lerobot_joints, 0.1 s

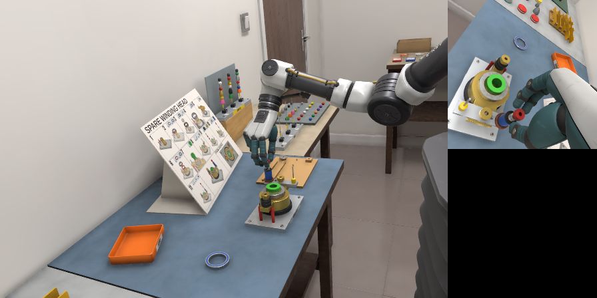R joints 31 34 75 66 -99 -71, 493 -375 128, 0 -1 -100, 32 95 -1, 19, tips 15 30 124, 24 64 125, 6 64 125, -10 42 57, -22 42 51. Torso joints 440. Base. Camera 249 582 567, 33 -87 -37, -94 -31 -13
{"j1.pos": 30.7, "j2.pos": 33.6, "j3.pos": 75.5, "j4.pos": 66.2, "j5.pos": -98.5, "j6.pos": -70.9, "grip.pos": 20, "thumb_x.pos": 14.9, "thumb_y.pos": 29.9, "thumb_z.pos": 124.0, "index_x.pos": 23.9, "index_y.pos": 63.7, "index_z.pos": 125.1, "middle_x.pos": 6.4, "middle_y.pos": 63.6, "middle_z.pos": 124.8, "ring_x.pos": -9.8, "ring_y.pos": 42.4, "ring_z.pos": 56.6, "little_x.pos": -22.2, "little_y.pos": 41.5, "little_z.pos": 51.4, "t1.pos": 439.9, "forward.pos": 0.0, "left.pos": 0.0, "turn_left.pos": 0.0}

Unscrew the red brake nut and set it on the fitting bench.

{"j1.pos": 18.9, "j2.pos": 37.3, "j3.pos": 90.6, "j4.pos": 62.5, "j5.pos": -81.8, "j6.pos": -41.6, "grip.pos": 21, "thumb_x.pos": 15.1, "thumb_y.pos": 29.3, "thumb_z.pos": 124.0, "index_x.pos": 23.8, "index_y.pos": 64.5, "index_z.pos": 125.1, "middle_x.pos": 6.3, "middle_y.pos": 64.7, "middle_z.pos": 124.8, "ring_x.pos": -9.8, "ring_y.pos": 40.0, "ring_z.pos": 60.6, "little_x.pos": -21.6, "little_y.pos": 40.4, "little_z.pos": 55.5, "t1.pos": 439.9, "forward.pos": -0.1, "left.pos": -0.2, "turn_left.pos": 0.0}
